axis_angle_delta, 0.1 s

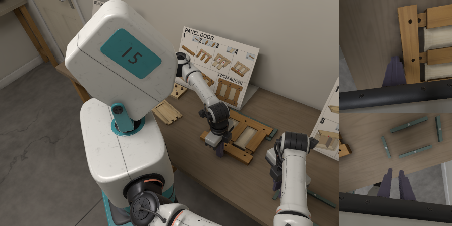R 442 -250 137, 1 0 -100, 4 -100 0, 18. L 372 31 15, 0 0 -100, 87 49 0, 0. Base. Camera 92 -547 994, 13 67 -73, 93 -34 -15

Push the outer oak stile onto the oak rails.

right position: 0.0 0.0 0.0; rotation: -0.92 0.06 -0.38 0.1
left position: 1.2 0.7 0.1
base: 0.0 0.0 0.0
